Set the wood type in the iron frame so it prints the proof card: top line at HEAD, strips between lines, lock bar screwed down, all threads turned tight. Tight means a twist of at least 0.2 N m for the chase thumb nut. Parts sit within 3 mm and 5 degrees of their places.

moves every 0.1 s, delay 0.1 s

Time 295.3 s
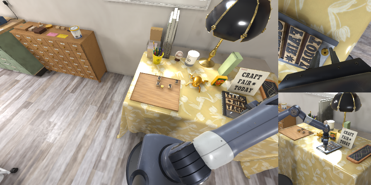C556 R684680320500600500545500411032e618579288

R499499499499449500500
R499500499499448500500
R499499500500448499500
R500499500500449499500
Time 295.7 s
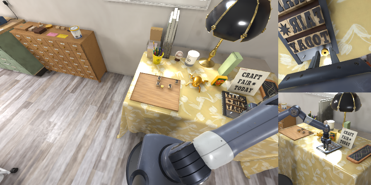C556 R684680320500600500598500478032e618579288

R500499500500449500500
R499499500500449500500
R499499499500448500500
R499499499500448499500
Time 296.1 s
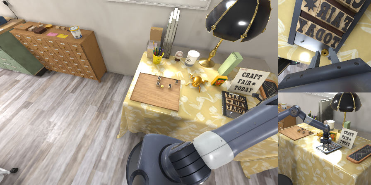C556 R684680320500600500584500554032e618579288

R499499499500450499500
R499499500500448499500
R499500500499451500500
R499499500499457500500
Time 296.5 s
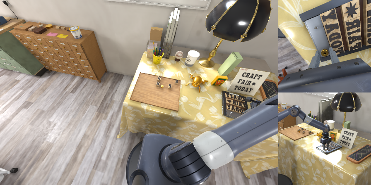C556 R684680320500600500523500597032e618579288

R500499499500466500500
R500499499500481500500
R499499500500494500500
R499499500
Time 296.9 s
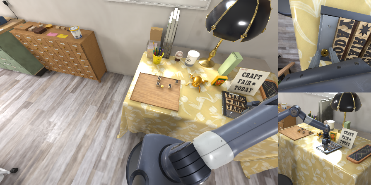C556 R684680320500600500491500600032e618579288

hold
hold
hold
R499499500500514500482
R499499500500529500500
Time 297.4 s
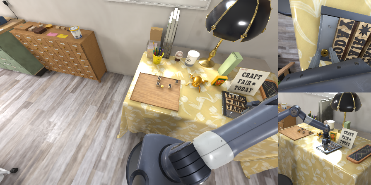C556 R684680320500600500494500600032e618579288

R499499500501540500500
R499499500501548500500
R499499500500550500500
R499499499500551500500
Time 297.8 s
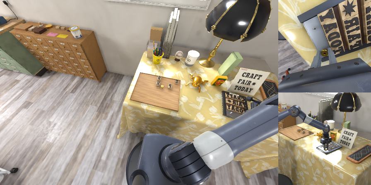C556 R684680320500600500555500583024e618579288

R499499499500551500500
R499499499500552500500
R499499499501550500500
R498499499501550500500
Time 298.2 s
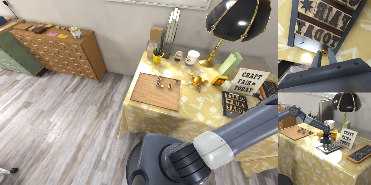C556 R684680320500600500598500520024e618579288

R498499499500551500500
R498499499500551501500
R498499499500551501500
R497499499501551501500
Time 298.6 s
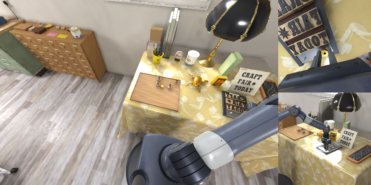C556 R684680320500600500584500446024e618579288

R497499499501551501500
R497499499500552501500
R497499499500552501500
R497499499501551501500
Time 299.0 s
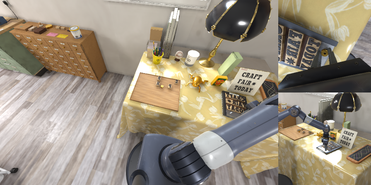C556 R684680320501600500512500401024e618579288

R497499500501551501500
R497499500501552501500
R498499500500551500500
R498499500500551500500
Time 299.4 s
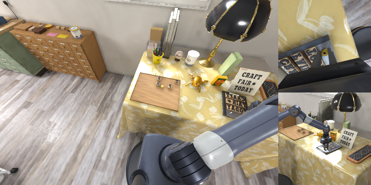C556 R684680320500600500438500422023e618579288

R498499500501551500500
R498499500501551500500
R498499500501550501500
R498499500501551501500
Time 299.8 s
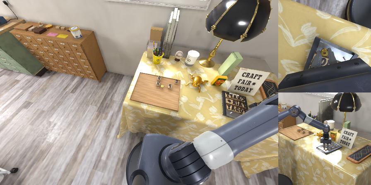C556 R684680320500600500402500478023e618579288

R498499500500551500500
R498499499500550500500
R498499500501543500500
R498499500501534500510
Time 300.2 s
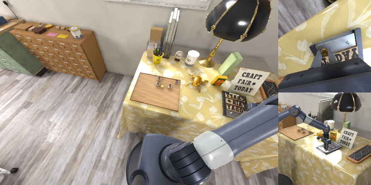C556 R684680320500600500414500551023e618579288

R498499500500520501500
hold
R499499499500501500500
R499499499500498499500
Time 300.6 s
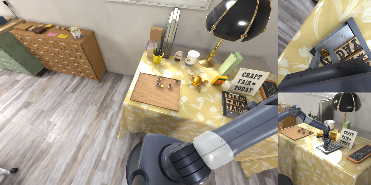C556 R684680320500600500429500570033e618580288

R500499499500486499500
R499499500500472500500
R499499500500461500500
R499499500500453500500
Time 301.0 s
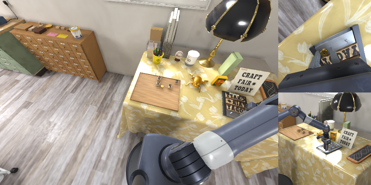C556 R684680320500600500412500547033e618579288

R499499499500450500500
R499499499500450500500
R500499499500450500500
R500499500500449499500
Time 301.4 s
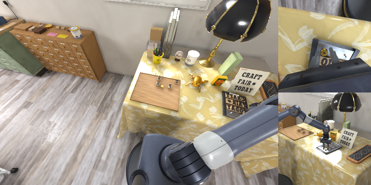C556 R684680320500600500403500474033e618579288

R499499500500449499500
R499499500499450500500
R499499499499450500500
R499499499500449500500
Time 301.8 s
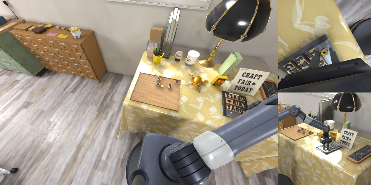C556 R684680320500600500449500414033e618579288

R499499500500450500500
R499499500500449500500
R499499500500449500500
R500499499500450499500
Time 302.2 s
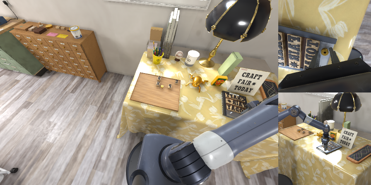C556 R684680320500600500532500405033e618579288

R500499499500449499500
R499499499499449500500
R499499500499450500500
R499499500500449500500
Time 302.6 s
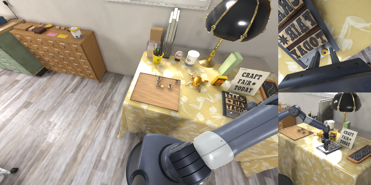C556 R684680320500600500584500446033e618579288

R499499500500449500500
R499499499500450499500
R499499500500449499500
R500499499500450500500
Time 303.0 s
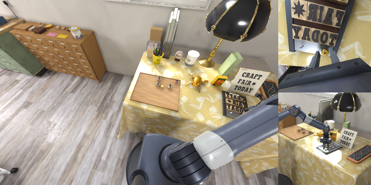C556 R684680320500600500598500520033e618579288

R499499499499450500500
R499499499500451499500
R499499500500457500500
R499499500500466500500
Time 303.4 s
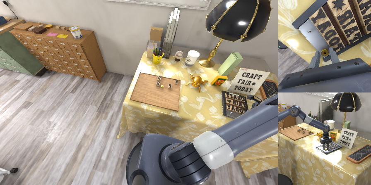C556 R684680320500600500558500581033e618579288

R499499500500480500500
hold
hold
hold
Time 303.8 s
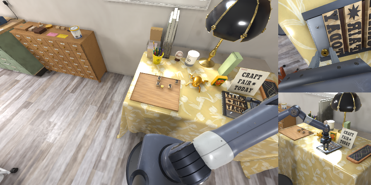C556 R684680320500600500536500593033e618579288

R500499500500514500481
R500499500500529500500
R499500499500540500500
R499499499500546500500
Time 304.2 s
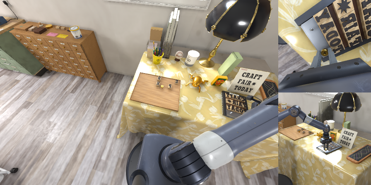C556 R684680320500600500569500573024e618579288

R499499499500550500500
R499499499500550500500
R499499499500550500500
R498499499501551500500
